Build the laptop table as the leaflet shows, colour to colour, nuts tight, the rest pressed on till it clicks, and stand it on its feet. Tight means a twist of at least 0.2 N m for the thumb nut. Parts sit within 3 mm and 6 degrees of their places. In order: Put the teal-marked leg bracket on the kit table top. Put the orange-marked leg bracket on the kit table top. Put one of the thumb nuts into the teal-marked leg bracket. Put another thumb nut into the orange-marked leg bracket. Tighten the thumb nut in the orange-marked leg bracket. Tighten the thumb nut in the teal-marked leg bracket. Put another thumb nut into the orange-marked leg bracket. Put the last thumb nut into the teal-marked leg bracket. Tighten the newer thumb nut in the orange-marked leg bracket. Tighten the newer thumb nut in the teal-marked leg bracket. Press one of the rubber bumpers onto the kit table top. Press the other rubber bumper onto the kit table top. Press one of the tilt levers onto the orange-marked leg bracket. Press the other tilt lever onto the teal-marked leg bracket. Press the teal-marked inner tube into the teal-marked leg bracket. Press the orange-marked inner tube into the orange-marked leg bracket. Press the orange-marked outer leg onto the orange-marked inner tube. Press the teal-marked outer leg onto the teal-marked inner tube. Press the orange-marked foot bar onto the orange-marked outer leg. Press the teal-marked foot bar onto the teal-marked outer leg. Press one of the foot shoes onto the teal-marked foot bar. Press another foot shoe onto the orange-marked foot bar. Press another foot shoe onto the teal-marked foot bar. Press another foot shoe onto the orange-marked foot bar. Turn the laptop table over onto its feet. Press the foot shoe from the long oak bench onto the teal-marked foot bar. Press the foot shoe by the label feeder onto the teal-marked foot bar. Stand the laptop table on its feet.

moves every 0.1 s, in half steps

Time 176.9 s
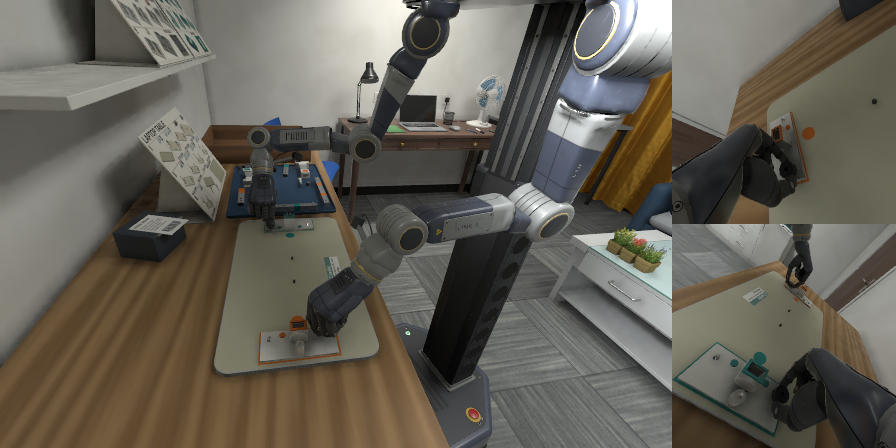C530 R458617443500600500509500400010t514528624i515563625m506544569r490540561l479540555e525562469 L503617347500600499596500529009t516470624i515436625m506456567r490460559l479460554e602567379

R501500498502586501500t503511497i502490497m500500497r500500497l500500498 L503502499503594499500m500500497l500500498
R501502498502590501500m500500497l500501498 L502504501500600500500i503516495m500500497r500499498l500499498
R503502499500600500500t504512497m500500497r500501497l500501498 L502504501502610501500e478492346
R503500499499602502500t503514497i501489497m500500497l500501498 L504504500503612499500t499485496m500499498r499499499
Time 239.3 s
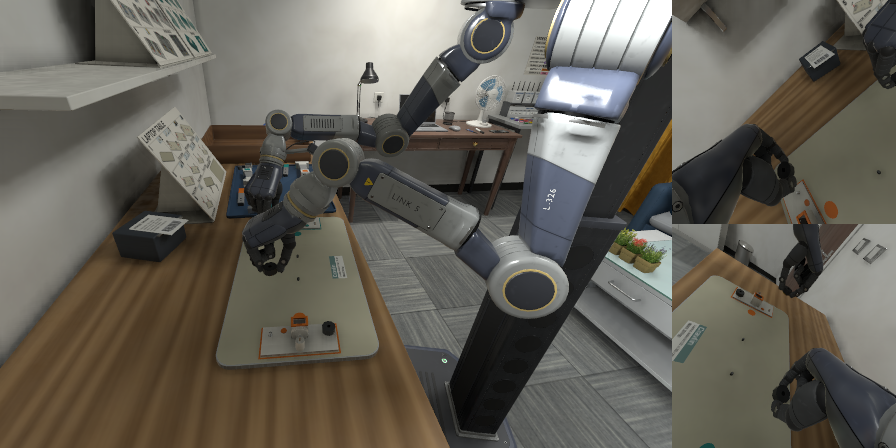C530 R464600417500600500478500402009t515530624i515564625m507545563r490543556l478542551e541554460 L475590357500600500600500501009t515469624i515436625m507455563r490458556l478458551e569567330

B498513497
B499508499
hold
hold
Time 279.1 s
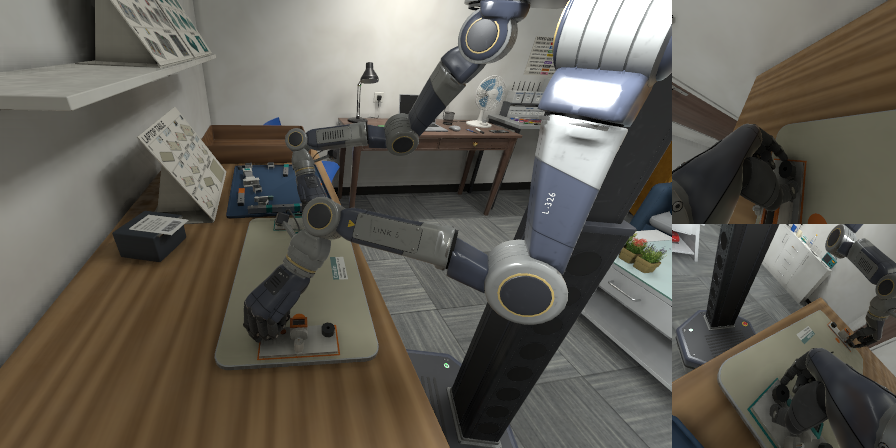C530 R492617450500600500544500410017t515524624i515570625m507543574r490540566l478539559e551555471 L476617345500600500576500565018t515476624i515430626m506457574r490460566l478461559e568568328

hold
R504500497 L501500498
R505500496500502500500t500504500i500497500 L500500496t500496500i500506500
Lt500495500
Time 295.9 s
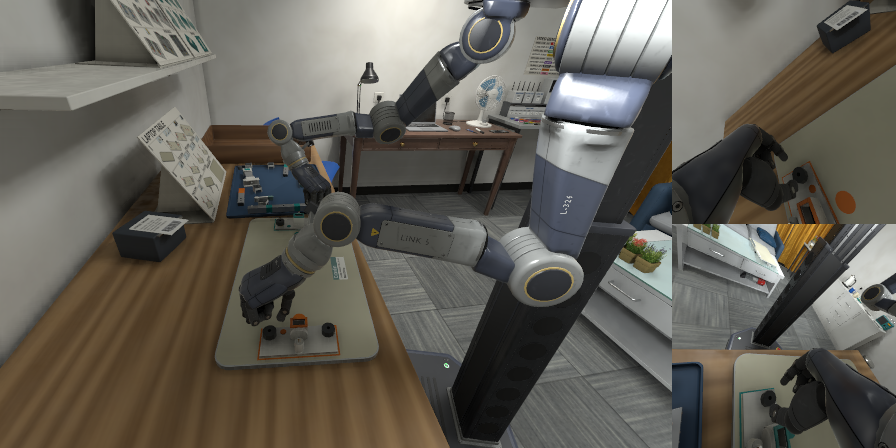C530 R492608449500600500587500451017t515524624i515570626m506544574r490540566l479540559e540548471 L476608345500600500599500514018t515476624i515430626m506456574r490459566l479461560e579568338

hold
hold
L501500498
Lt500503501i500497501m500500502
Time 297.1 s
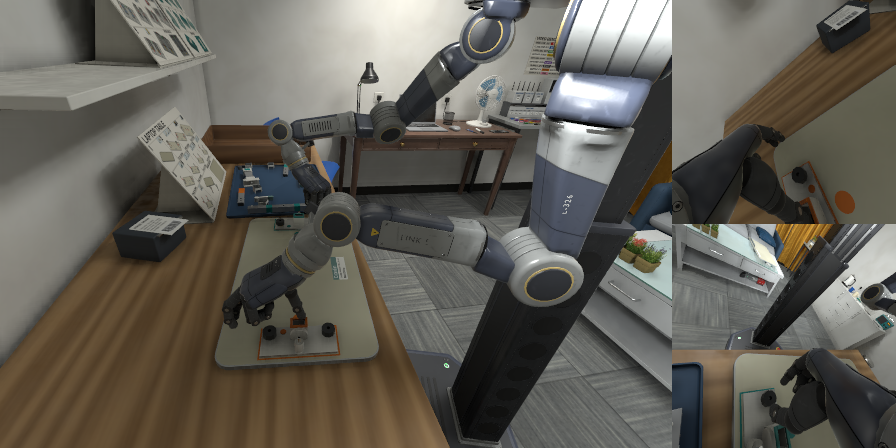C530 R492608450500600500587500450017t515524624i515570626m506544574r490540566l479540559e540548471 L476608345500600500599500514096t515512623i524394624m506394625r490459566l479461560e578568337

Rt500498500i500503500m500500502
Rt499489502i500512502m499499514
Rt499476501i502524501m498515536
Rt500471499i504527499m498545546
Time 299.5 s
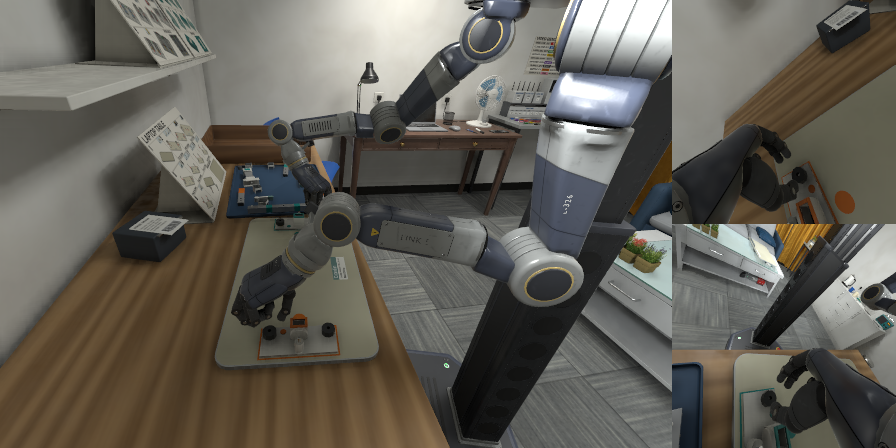C530 R492608450500600500587500450025t516528623i524569625m506568625r490540565l479539559e540548471 L476608345500600500599500514028t515473623i523431625m506430624r490459565l479461559e578568337

R502506501500518500500 L504508500t501492499i500505499m500505499r500500499l500499499
R503514502500530500500 L506516501t499505501i501497500m500498501r500500501l500500501
R503520502500522500500 L506522501
R503524499 L503524499
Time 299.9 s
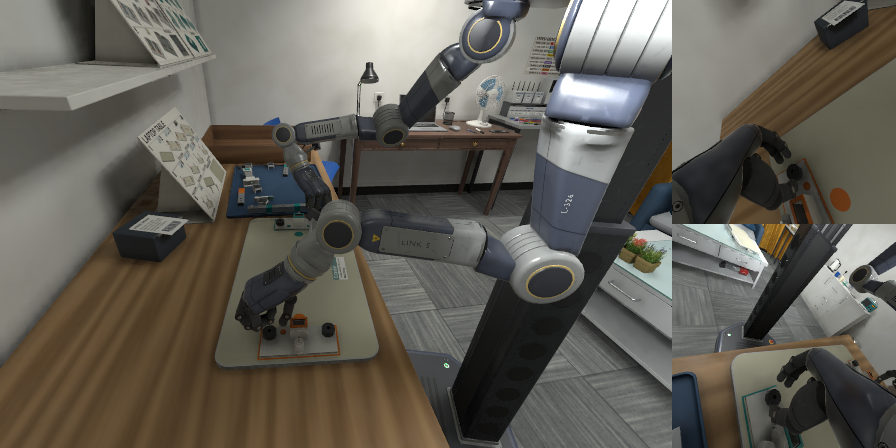C530 R492612450500600500578500437033t515523625i524572626m506571625r490540566l479539560e543549471 L476612345500600500599500514032t515476624i524429625m506429625r490460565l479461559e580568339

R503524499 L501524498
R503524499 L501524498t500501500
R501520498 L503522499
R503516499t500505500i500494500m500496500 L504520500t500497500i500503500m500504500
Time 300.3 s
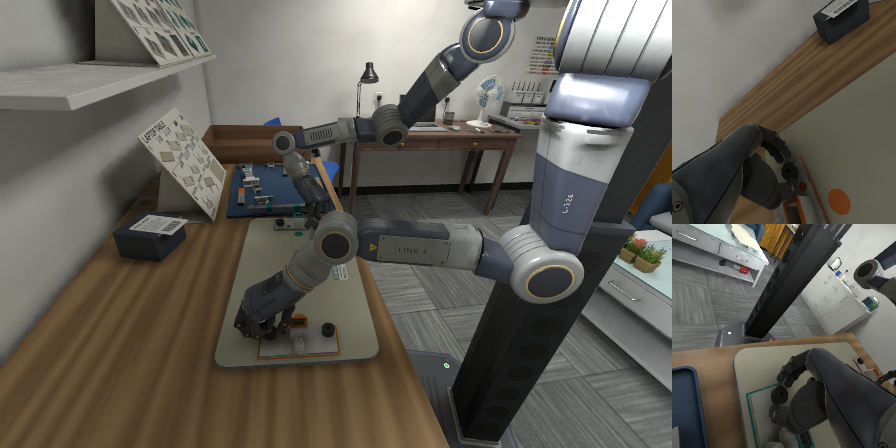C530 R492617450500600500578500437033t515523625i524571626m506571625r490540566l479539560e542549470 L476617345500600500599500514029t515473624i524429625m506429625r490460566l479461559e580568339

R503508499t500506500i500493500m500495500 L506514501t500497501i500504501m500505500
Rt500506500i500493500m500495500 L507506499t500502501m500505500
Rt500505500i500493500m500495500 Li500505500m500505500
Rt500501500i500493500m500495500 Lt500504500i500507500m500505500
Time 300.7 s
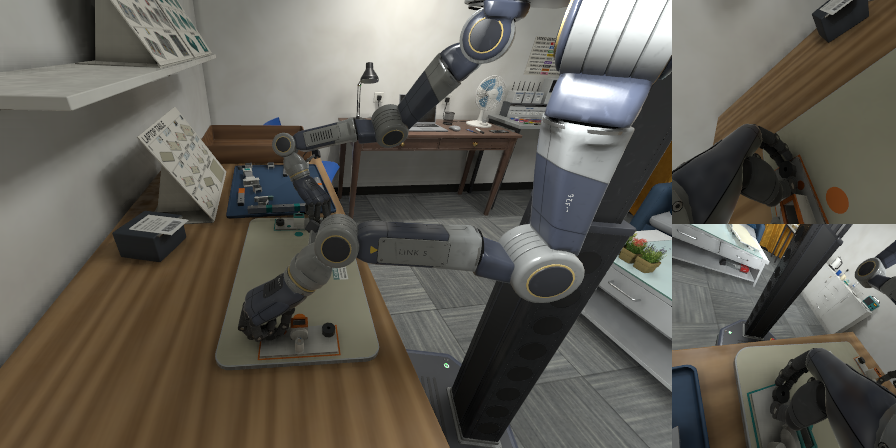C530 R492618450500600500578500437021t515527625i524563626m506564626r490540566l479539560e542550470 L476617345500600500599500514022t516471624i524434626m506436626r490460566l479461559e580568339

Ri500498499m500495500 Li500506500m500505500
R502500501500504500500t500506498i499495498m500498499 L504502500500506500500i500506500m500500499
R502500501500522500500t501517495i499491497m500495497r500500498l500500498 L504502500500524500500t499496499i499503499m500503499
R502500501500540500500t502525491i498486495m499490495r500500497 L504502500500544500500t500486496i498507497m500507497r500500498l500500498
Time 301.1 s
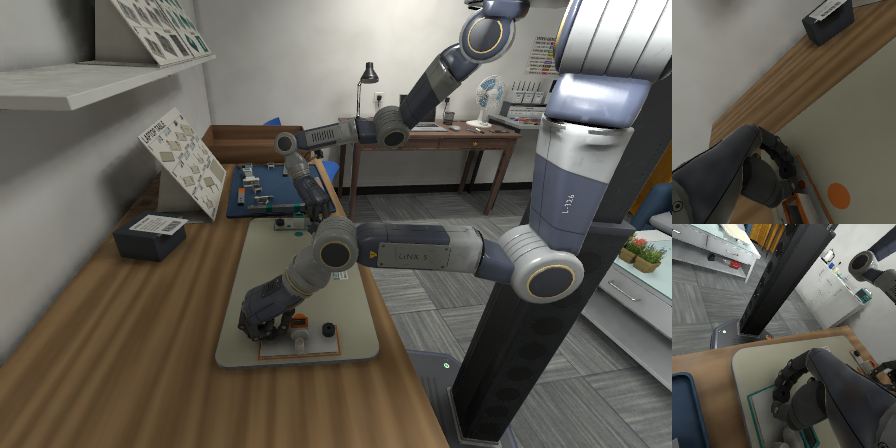C530 R492618450500600500570500429018t514529624i525562626m507563625r490540565l479539559e543550470 L476618345501600500600499502019t517471624i524438626m506437625r490460566l479461559e580568339

R503500499500546500500t503526491i497485495m499488495l501500497e530516512 L505502498499554502500t500477493i498511496m499511496r500500497
R501498498500546500500t505526491m499488495r500500497 L505502498499558502500t501475492i498514495m499513495l501500497
R499498497501546503500t505523492i497487495m500489495r500500497l501501498 L504500497500558500500t501477492r500500497
R499498497501548503500t505518495i498491497m500491496r500500497l500500498 L501500498501556498500m500513494r500500497l501499498e471498454
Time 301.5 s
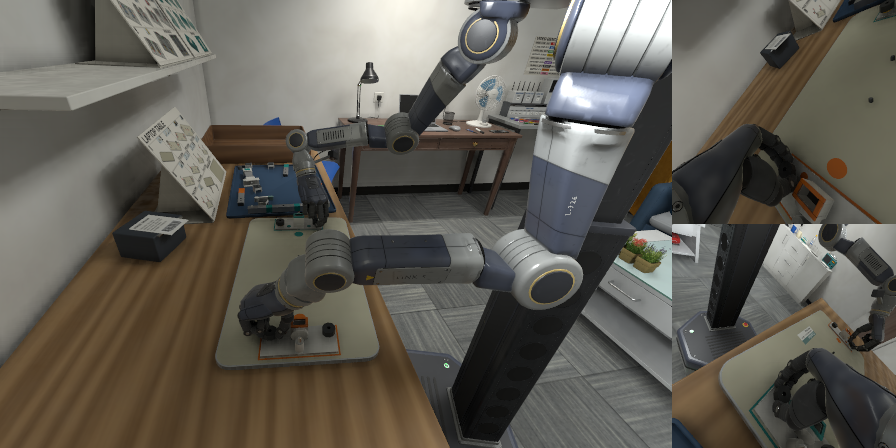C530 R493618450500600500540500409016t513530624i524560625m506563625r490540561l479540556e551555472 L476618345500600499592499460016t517469624i524438625m506438625r491460562l479461556e577569336

R501498498500548500500t505520494i498489497m500490496r500500497l500500498 L501500498502556501500t500478492l500500498
R500498500500544500500t506523492i498489496m499488495r500500497l500500498 L502500497502552501500r500500497l500500498
R500498500500526500500t507525490i498487495m499487494l500501498 L502500497500534500500
Rt507525491r499501498l500501498 Lm500512495r499499497l500499498
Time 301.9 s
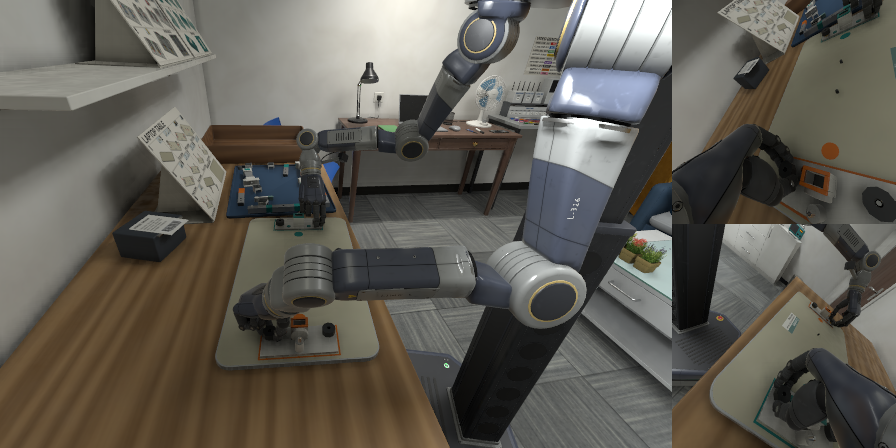C530 R493618450501600500516500401015t513531624i525559625m506564625r491540558l479540553e559559470 L476618345500600500575500434016t517469624i524438625m506438625r491460559l479460554e571568327

R500498500502502501500l500501498
Rr500501498
Lr500499499l500499498
hold
R500498500499502502500t508525491r499502499l500501499 L503500499500504500500
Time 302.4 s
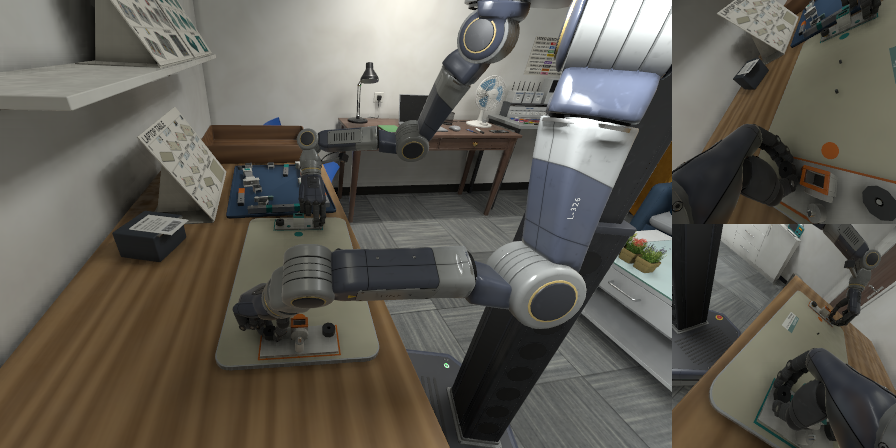C530 R493618450501600500515500401015t513531624i525559625m507563625r490541556l478541551e559559470 L476618345500600500575500434016t517469624i524439625m507438625r490458557l478459551e570568327

R500498500499516502500 L504500497500520500500t498477492r500499499
R498498499502530501500 L502500497500538500500e469488453
R498498499502536501500 L502500497500546500500
R500498500500540500500 L502500497500546500500
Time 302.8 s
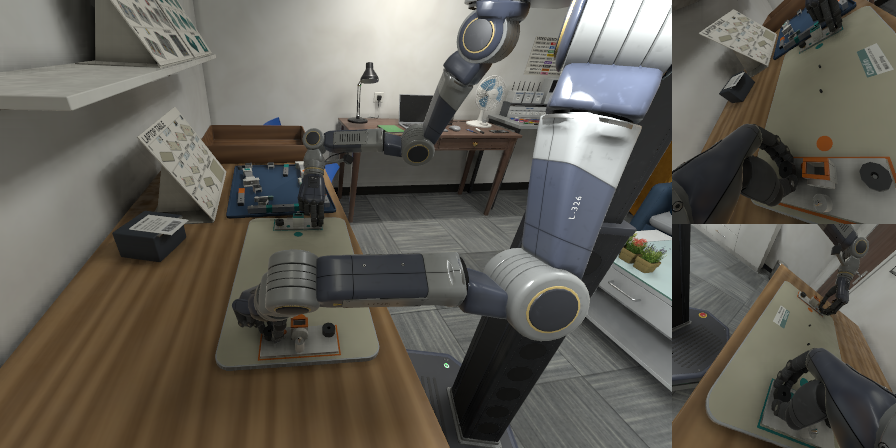C530 R492618450500600500496500400015t515531624i525559625m507564625r490543556l478542551e564562467 L476618345500600500558500418016t517469624i524438626m507438625r490458556l478458551e565565319

R500498500500540500500 L502500497500548500500
R502498501502538501500 L502500497500548500500
R502498501502538501500 L502502497500548500500
R502498501500540500500 L503502499501548498500t495478492r500499500
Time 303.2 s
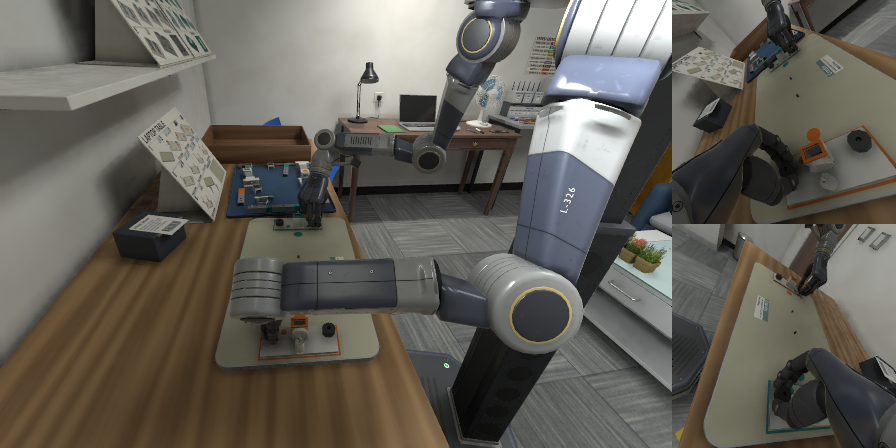C530 R493618450501600500467500406015t514532624i525558625m507564625r490543556l478542551e572565461 L476618344499600500526500403017t519469624i524437626m506438625r490458556l478458551e555561311

R500498500500540500500m499485493 L503500499501548498500
R500498500502538501500 L503500499500546500500
R501498503502524501500t510524491m498484493 L503500499500528500500
R501498503 L505500498500510500500t494478491m500509496
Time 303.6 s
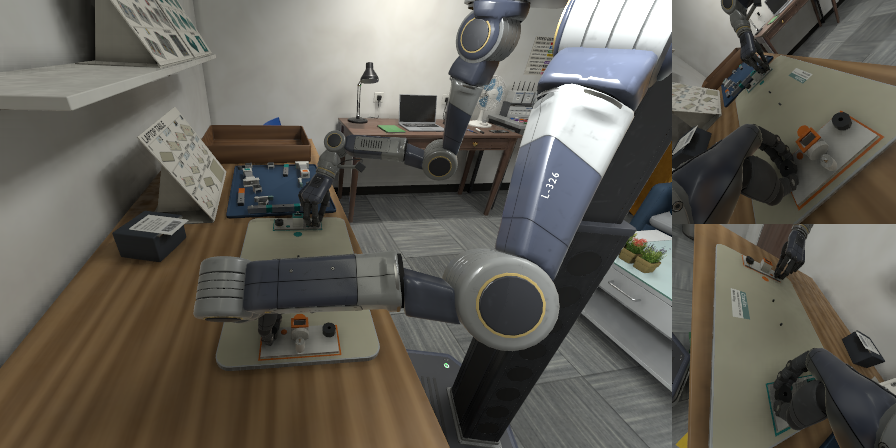C530 R493618449501600500445500417014t512532624i525557625m507565625r490543556l478542551e578567455 L475618344500600500497500400015t519469624i524437626m506440625r490457556l478458551e546556308

hold
Rt512524491
Lt493479491i497516494
hold
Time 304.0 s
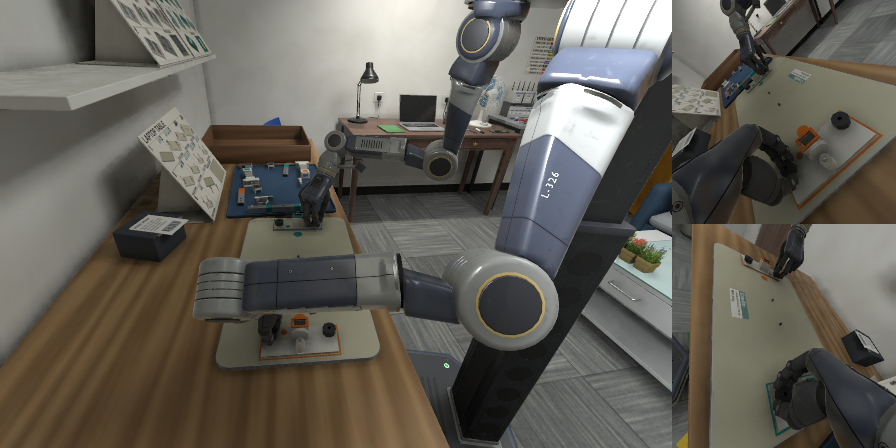C530 R493618449501600500444500417014t513532624i525557625m506565625r490543556l478542551e578567455 L476618344500600500496500400015t519468624i524437626m506440625r490457556l478458551e546556308

Rt509518494i497493497m499487495
Rt503506498i499498499m500496498
Rt499499500i500501500m500501500 Lt492479492
Rt499498500i501502500m500502500
Rt500497500i500502500m500503500
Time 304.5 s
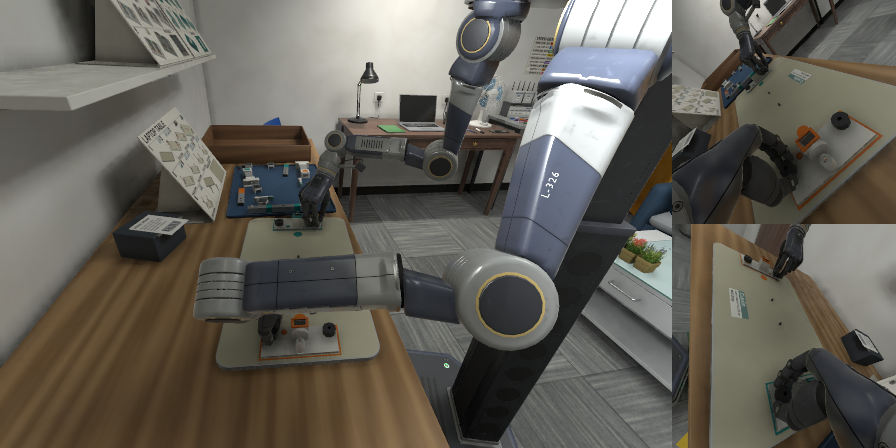C530 R493618450501600500444501417019t513530624i525560625m507567625r490543556l478542551e578567455 L476618344500600500496500400015t518469623i524437626m506440625r490457556l478458551e546556308

Rt500496500i500503500m500504500
Rt501493500i501511500m500508500r500498504l500498504
Ri500513500m499508500r500499504l500499503
Ri498509500m499508501r500498507l501498506 Lt492479492m500508497
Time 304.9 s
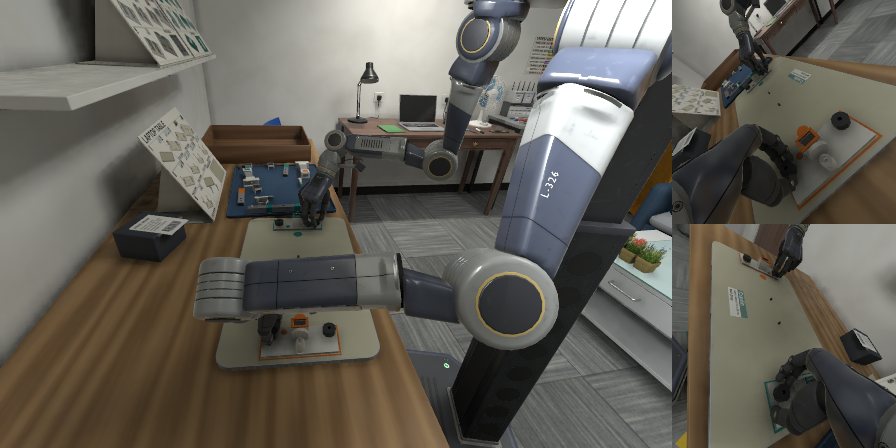C530 R492617450500600500444501417035t514523624i525572625m506574625r490542559l478541554e578567455 L476618344500600500496500400015t518469624i524437626m506440625r490457556l478458551e546556308

Rt501499500i498502500m499506500l501500503
R504500497500492500500m500504501r500500503l500500503
R501494498500452500500i500498500r500500502l500500502
R498490499500410500500r500500502
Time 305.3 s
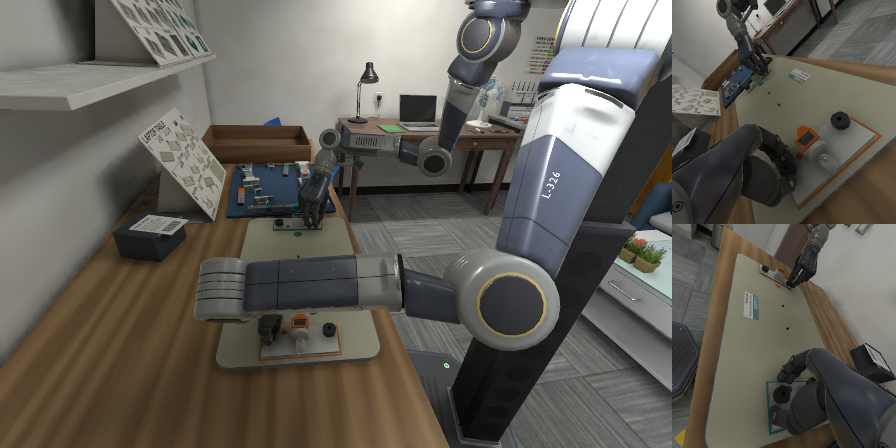C530 R492617450500600500458501409037t515522624i524572625m506578625r490541564l478540557e574566459 L476618344500600500496500400015t516469623i524437626m505440625r490457556l478458551e546556308

R497488501500392500500m501497500
R497492501498390499500m500494500r500500502l501500501
R500502500498392499500m500494500e394440539
R501510498500400500500
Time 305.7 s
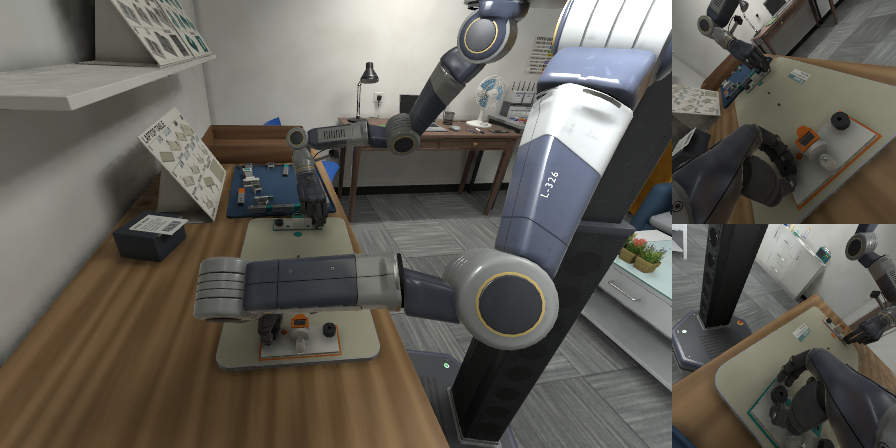C530 R492617450500600500548500412034t515522624i524571625m506572626r490541566l479540559e552555471 L476618344500600500496500400015t516469624i524437626m505440625r490457556l478458551e546556308

R502506501500440500500l500499501
R503500499500480500500
hold
hold
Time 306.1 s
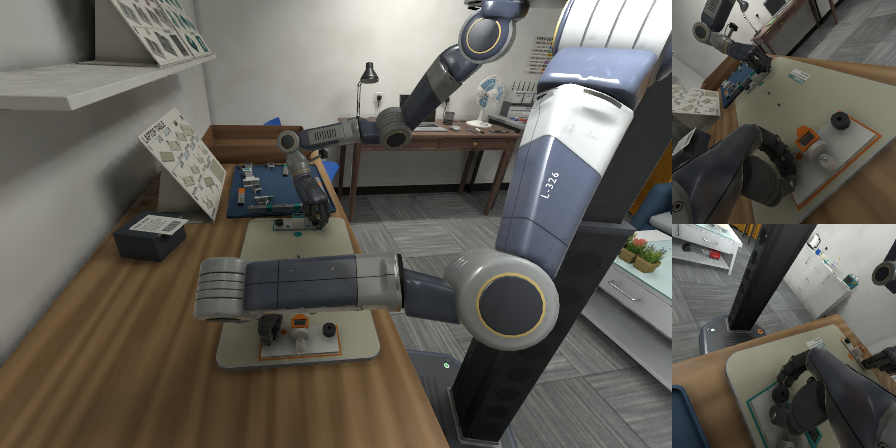C530 R491617450500600501563500422034t515522624i524571625m506572626r490540566l478539560e545551471 L476618344500600500496500400015t516469624i524437626m505440625r490457556l478458551e546556308

R502500501500500500500
R503500502500496500500t500503500i500496500m500495500 Lt492479492
Rt500504500
R503498499i500495500m500494500
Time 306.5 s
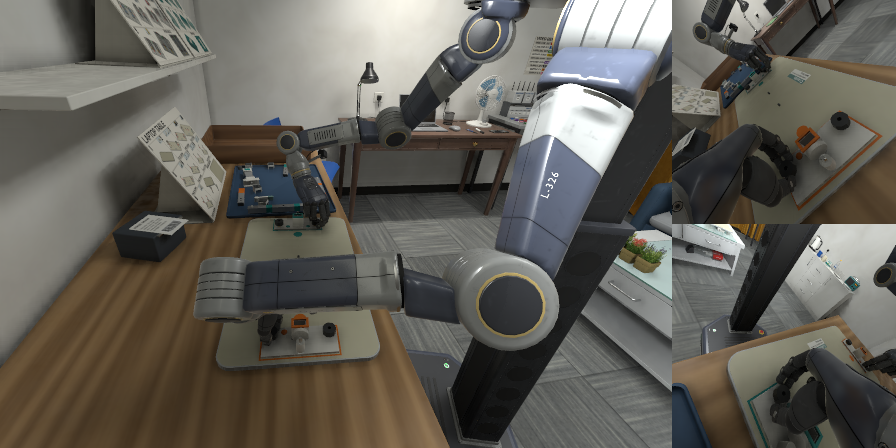C530 R492618450500600500564500423028t515525624i524568625m506568626r490540566l478539560e545551471 L476618344500600500496500400016t515469624i524437626m505440625r490457556l478458551e546556308

Rt500503500i500495500m500495500
Rt500503500i500495500m500494500
Rt500503500i500495500m500499499
Rt500504500i500495500m500500499
Ri499498499m500496498
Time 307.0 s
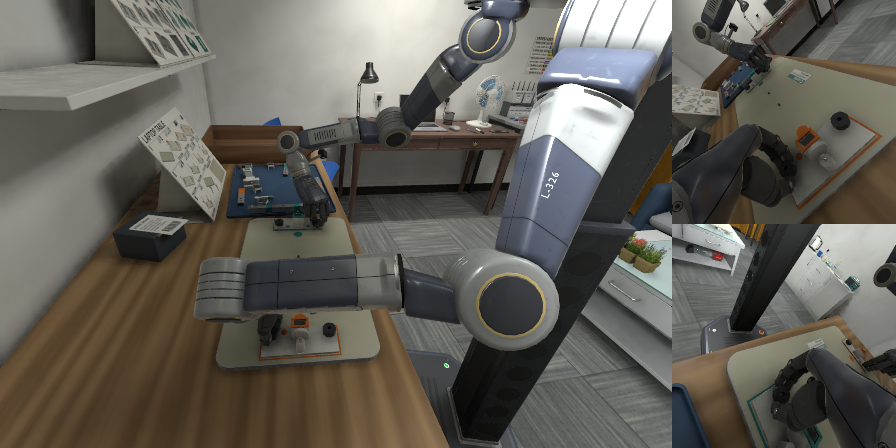C530 R492618450500600500564500423020t515528624i524562626m506565625r490540566l478539560e545551471 L476618344500600500496500400016t514469624i524437626m505440625r490457556l478458551e546556308

Rt501512497i499495498m500491498r500500497l501501498 Lt495479492
Rt502517495i498492497m500489497
R502500501500504500500r500500497l501500497 L505500498
R502500501500524500500t501517495i498491497m499489496r500500497l501500497 L514500499
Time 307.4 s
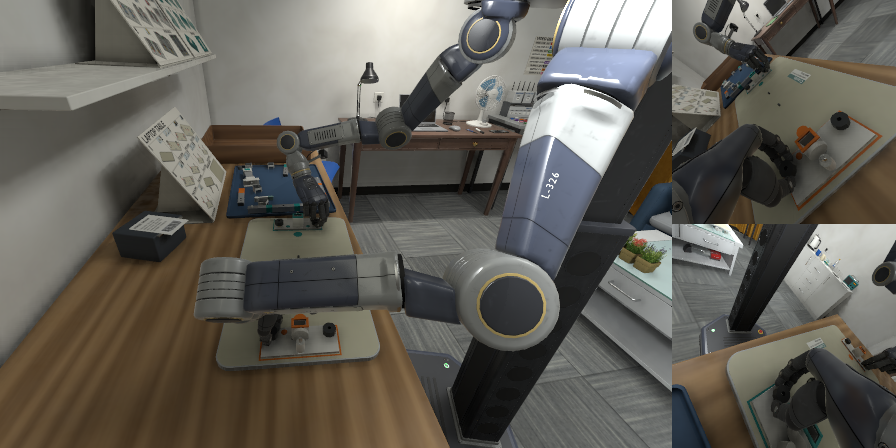C530 R492618450500600500563500423018t515530624i524562625m507563626r490540564l479540558e545551471 L476618344500600500496500400016t514469624i524437626m505440625r490457556l478458551e546557308

R503498499500544500500t501518494i499490497m499488495r500500497 L524500497498504499500
R503498499499554502500t502520493i499489497m499487495r500500497l500500498 L523500496498506499500
R502498501499556502500t505523492m499485494r500500497l500500498 L512500500500510500500
R502498501502556501500t508524491m499484493l500500498 L506500501500512500500
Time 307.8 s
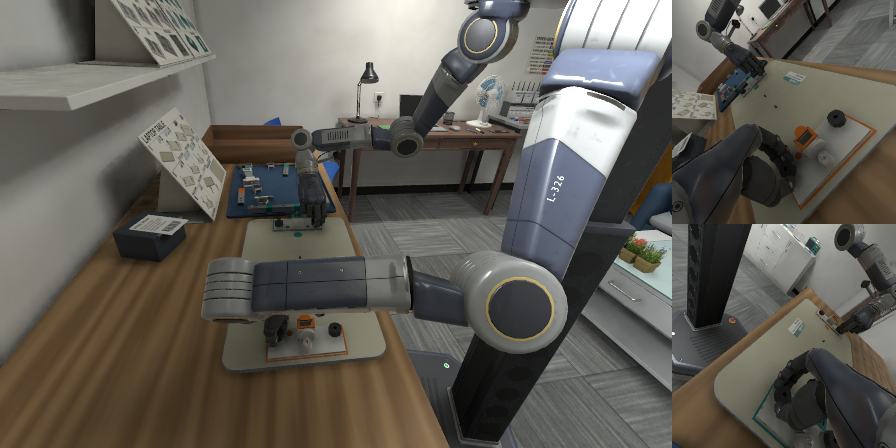C530 R492618450500600500525500403015t510531623i524558625m506564626r490540560l479540554e555557471 L479618344499600500492500400016t514469624i524437625m505440625r490457556l478458551e548557308

R500500500502556501500i498492497r500501497l500501498 L504500500501512498500t496478492
R499500502502556501500t511524491m499483492l500501498 L504500500501510498500
R499500502502552501500i498494497m499484493r500501498 L504500500498510499500
R499500502500532500500
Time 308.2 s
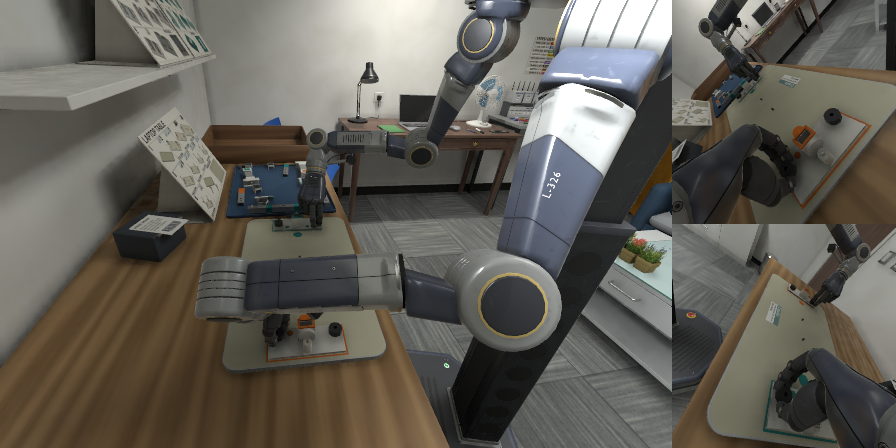C530 R493618450501600500490500400014t508532623i523556624m507566626r490541557l478541552e566563466 L479618344500600500487500401016t514469624i524437625m505440625r490457556l478458551e546556308

R496500503500512500500t514523492m498482493r500501499l500501499
R496500503502504501500t516523492i499495498
hold
Rt516523492r500501499
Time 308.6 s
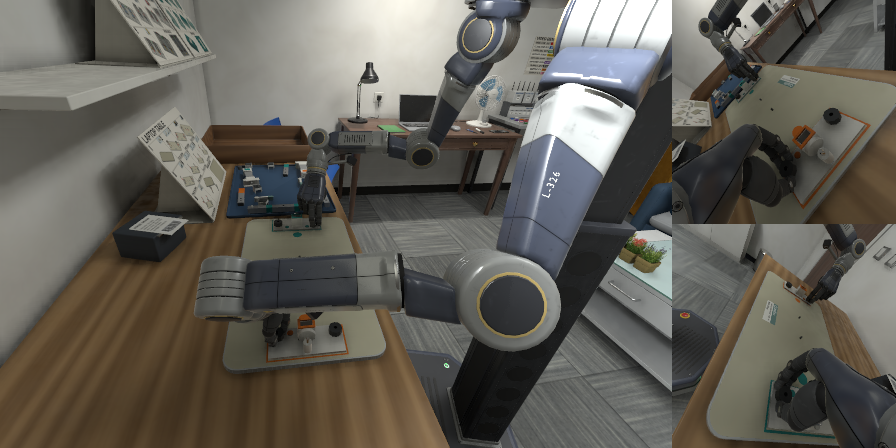C530 R492618450501600500486500401014t509532623i524557624m508566626r490542556l478542551e567563465 L479618344500600500486500401016t514469624i524437625m505440625r490457556l478458551e546556308

hold
Rt512518495i499496499m498486495 Lt497484495i498513496m501506498
Rt504506499i499498500m499495499 Lt499494498i499504499m500502499
Rt499499500i500501500m500501500r500499501 Lt500501500i500499500m500499500
Rt499498500i500502500m500502500 L504500500t499502500i500498500m500498500
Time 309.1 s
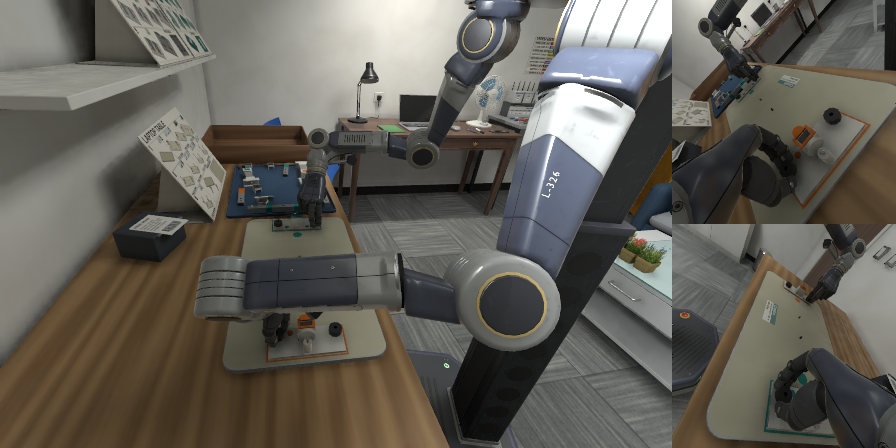C530 R492617450501600500485500401017t509531624i524558625m508567626r490542556l478542551e567563465 L479618344500600500486500401018t516470624i524436626m505439625r490457556l478458551e546556308

Rt500497500i500503500m500503500 Lt499503500i500497500m500496500
Rt500496500i500504500m500504500 Lt499504500i500496500m500496500
Rt503491500i501513500m499509499r500498503l500498504 Lt500511500i500489499m501486500r500502503l500501504
Rt504492501i500515500r500499506l500499503 Lt500509500i499488499m502485500r500503504l500501503
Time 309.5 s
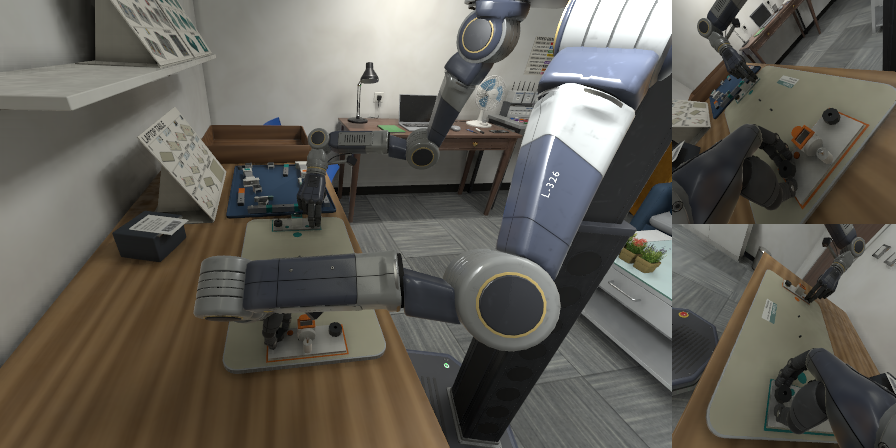C530 R492618450500600500485500401028t510525624i524565625m508572626r490541557l478541552e567563465 L479618344500600500485500401030t515476624i524430625m505432625r490457557l478459552e546556308

Rt504494501i499512500m498506499l501498506 Lm501491500r500501505l501502505
Rt503498501i499503501m499499500r500500503l501499504 Li499499500m501499500r500501503l500500503
R503498499500492500500r500500502l501499504 Lm500502500l500500503
R501492498500454500500i500498500m500497500r500500502e454476534 Lr500500502l500500503
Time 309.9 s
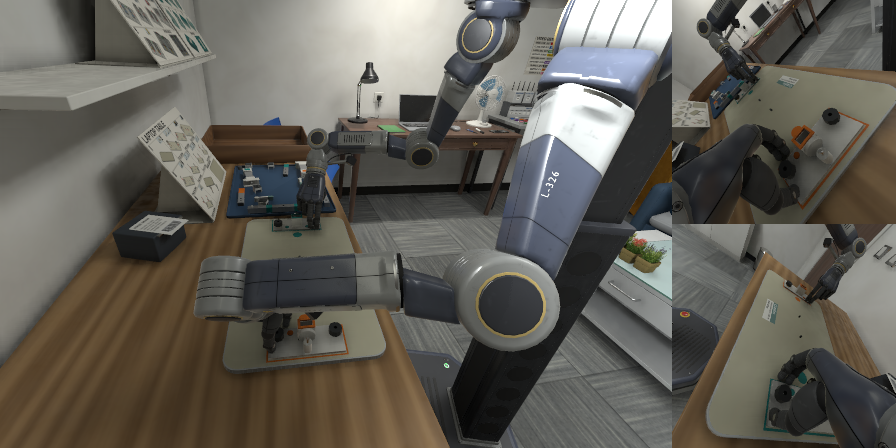C530 R492618450500600500487500401040t514520625i524575626m506576625r490540563l479539558e566563466 L479618344500600500485500401043t515482624i523424625m506424625r490460562l478460556e546556308

R497488498500412500500r500500502l500500502 Lr500500502l500500502e497496494
R496488500500394500500r500500502 Lr500500502
R498492499500394500500 Lr500500502l501500501
R501502498500394500500 Lr500500502
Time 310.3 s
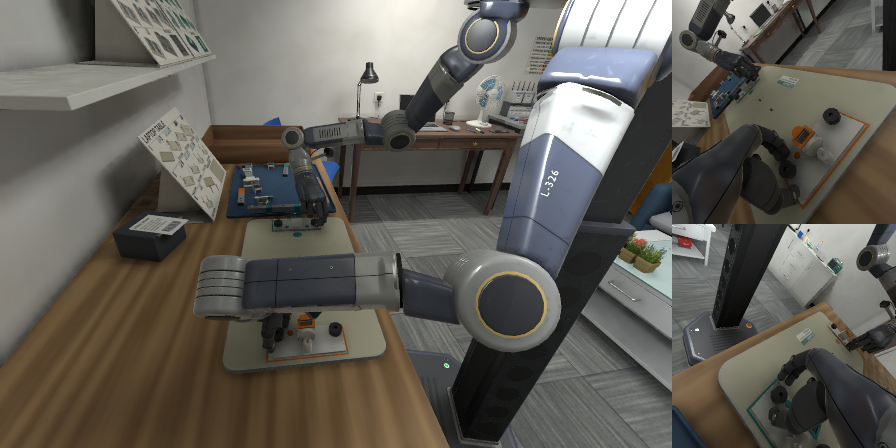C530 R491616450500600501558501418039t514520625i524574625m506574625r490540565l479539560e547552472 L479618344500600500485500401043t515482624i523424625m506424625r490460564l478460559e546556307

R503510499498402499500 Lr500500502
R503506499498440499500 Ll500501501
hold
hold
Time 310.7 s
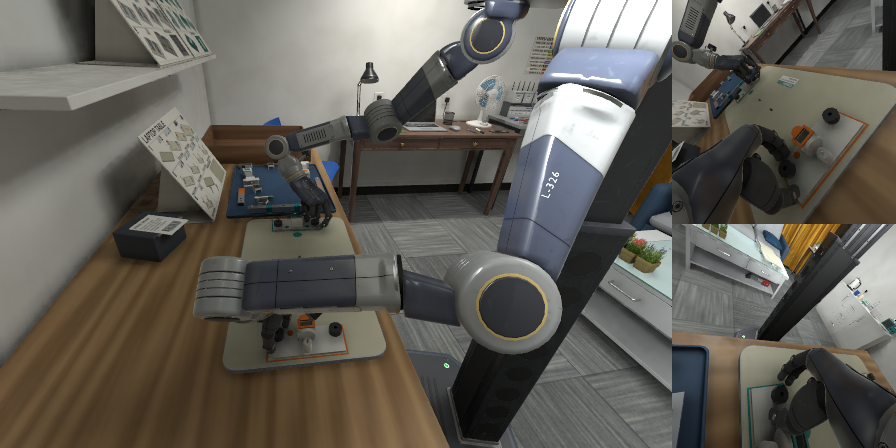C530 R491617449500600500589500454039t514520625i524574625m506574625r490540566l479539560e537546468 L479618344500600500485500401043t515482624i523424625m506424625r490460566l479461560e546556307

hold
hold
R502500501
R503502502502500501500t501505499i500497500m500496500
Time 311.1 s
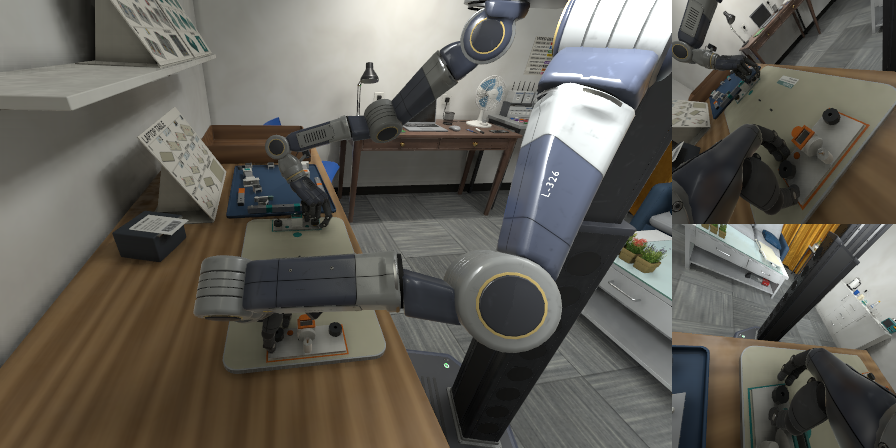C530 R491617450500600500589500454039t514520625i524574625m506574625r490540566l479539560e537546468 L479618344500600500485500401043t515482624i523424625m506424625r490460566l479461560e546556307

Rt501506499i500496500m500495500
Rt501506500i500496500m500495500
R502498501i500496500m500495500
Rt500503500i500496500m500495500
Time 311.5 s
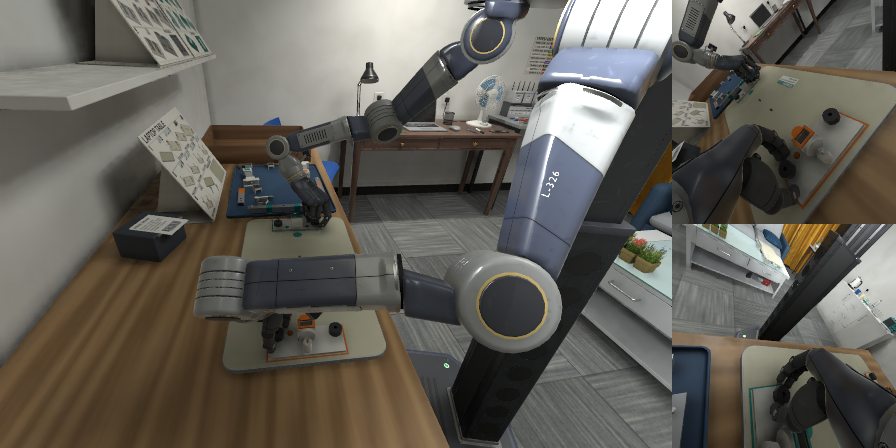C530 R491618450500600501589500454027t515526624i524569625m506568625r490540566l479539560e537546469 L479618344500600500485500401043t515482624i523424625m506424625r490460566l479461560e546556307

Rt500504500i500496500m500495500
Rt500504500i500496500m500495500
Rt500504500i500496500m500495500
R503498499500504500500t500499500i500496500m500500499
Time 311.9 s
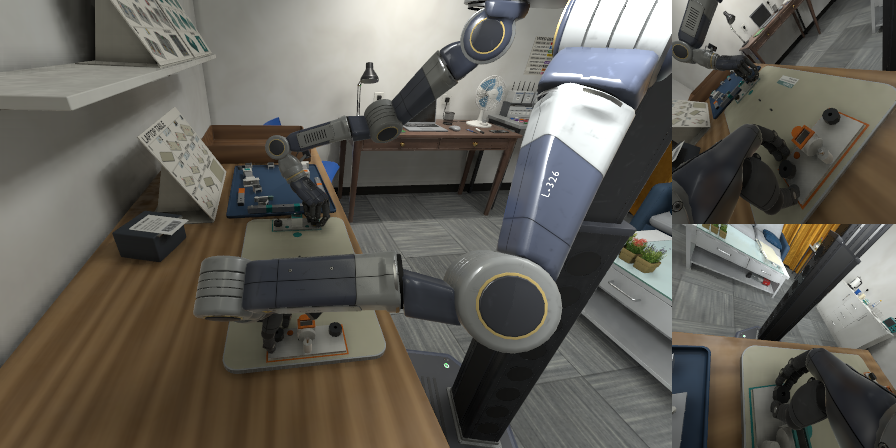C530 R491618450500600501589500454020t515529625i524564625m506564626r490540566l479539560e537546469 L479618344500600500485500401043t515482624i523424625m506424625r490460566l479461560e546556307

R502500501500524500500i500496500m500501499
R502500501500546500500i500496500
R503500502499556502500t500506499i500499500m500497500
R502498501499558502500t501515496i499495498m500492498r500500498l500500498
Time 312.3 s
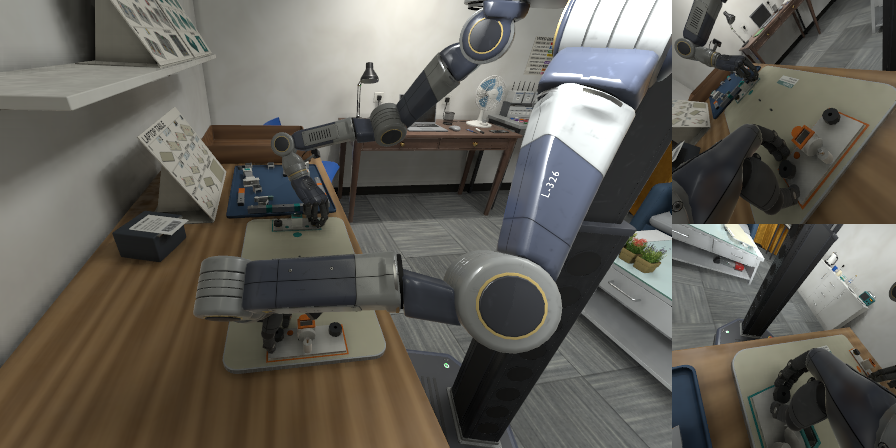C530 R491618450500600501571500430019t515528625i524561626m506566626r490540566l479539560e542550471 L479618344500600500485500401043t515482624i523424625m506424625r490460566l479461560e546556307

R503498499500558500500t502522493i498492497m499488496r500500497l501500497
R501500498500554500500t503520494e542522507
R501498498499532502500t505521493i498492497m499487495r500500497l501501497
R499498497499510502500t504522492i498492497m499485494r500500497
